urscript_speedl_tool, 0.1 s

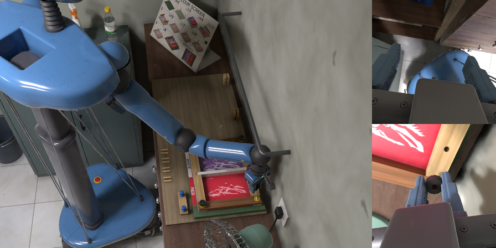R 278 1445 852, 3 100 -1, 80 -2 60, 24. L -331 1548 1401, 56 82 7, 11 1 -99, 94. Base. Camera 1547, 0 77 63, 100 0 0

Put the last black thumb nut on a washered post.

speedl(in_tool([-0.050, -0.025, 0.006, 0.03, 0.02, -0.01]), a=5) # right
rq_move(206) # right
speedl(in_tool([0.000, 0.000, 0.000, 0.00, 0.00, 0.00]), a=5) # left
rq_move(0) # left
set_base([0.000, 0.000, 0.00])
